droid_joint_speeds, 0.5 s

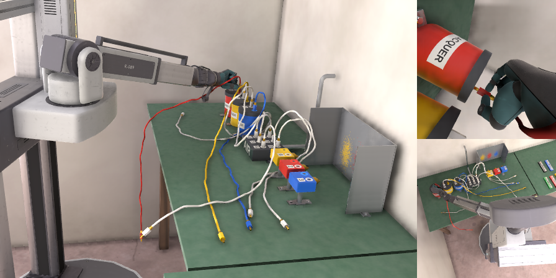R joints -63 74 210 -105 -17 27, 520 733 943, 96 15 -24, -16 99 0, 0, tips 17 36 105, 19 57 104, 7 33 70, -7 29 64, -17 31 56. Torso joints 696. Base. Camera 611 -1306 1518, -10 92 -38, 99 13 5

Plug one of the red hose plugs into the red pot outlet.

[0.00, 0.00, 0.000, 0.00, 0.00, 0.00, 1.00, 0.002, 0.010, -0.008, 0.003, -0.008, -0.008, 0.000, 0.000, 0.000, 0.000, 0.000, 0.000, 0.000, 0.000, 0.000, 0.000, 0.000, 0.000, 0.000]
